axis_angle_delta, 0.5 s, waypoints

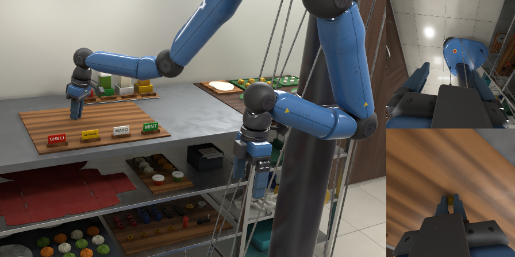R 519 -563 26, 13 -11 -99, -62 -78 0, 16. L 222 216 114, 0 0 -100, 0 -100 0, 94. Base. Camera 779 1113 673, -37 -85 -38, -92 38 7

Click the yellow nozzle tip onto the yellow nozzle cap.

right position: 0.0 0.0 2.0; gripper: 0.0
left position: 0.0 0.0 0.0
base: 0.0 0.0 0.0
